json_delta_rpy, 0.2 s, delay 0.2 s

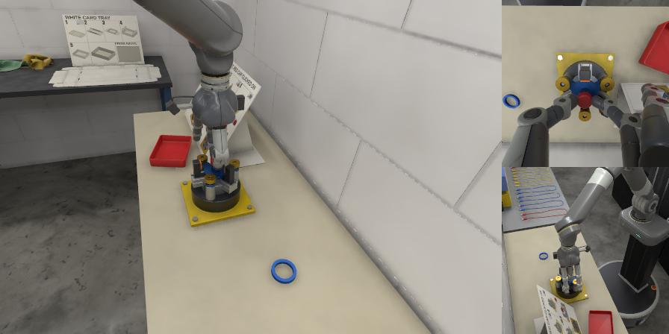R 642 76 143, -1 0 -100, 37 93 0, 21, tips 0 -25 175, 30 104 172, 0 20 177, -30 102 173. Camera 337 -386 523, 54 59 -60, 77 -64 7

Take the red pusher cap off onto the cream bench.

{"arm": {"position": {"x": -20.2, "y": 4.6, "z": 14.1}, "rotation": {"roll": 0.1, "pitch": -0.2, "yaw": 2.0}, "grip": 0.04, "index": {"index_x": 0.0, "index_y": -3.4, "index_z": 1.8}, "ring": {"ring_x": 0.0, "ring_y": -2.0, "ring_z": 0.7}}}
